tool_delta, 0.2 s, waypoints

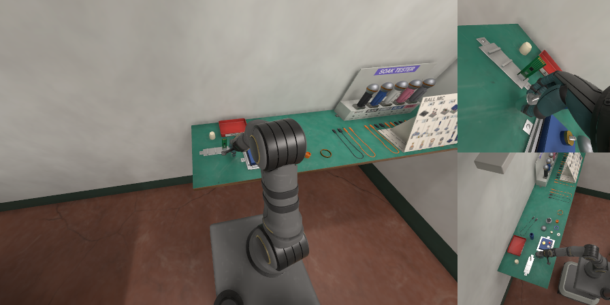R 25 631 512, 0 100 0, -17 0 99, 20, tips 13 21 105, 20 54 105, 5 54 105. Base. Camera 1470, 0 78 63, 100 0 0

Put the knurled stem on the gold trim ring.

R491500496500500487485t501512497i499494498m500494497 B500500500
